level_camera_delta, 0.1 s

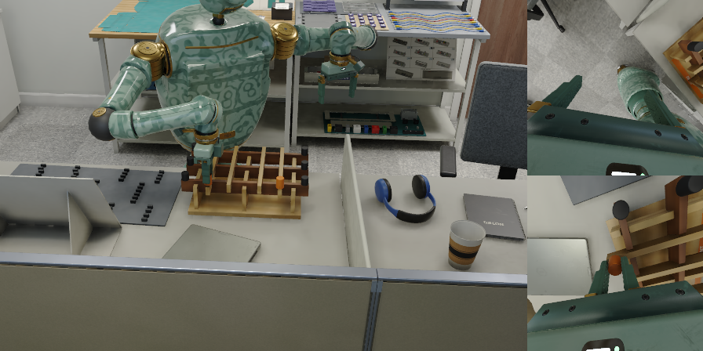R -153 869 1408, -1 100 0, 15 0 99, 22. L 253 773 1772, 0 100 0, -89 0 -45, 110. Base. Camera 1007, 1 52 85, 100 -1 0

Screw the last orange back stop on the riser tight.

R499499500500500500510 L500500500 B500500500
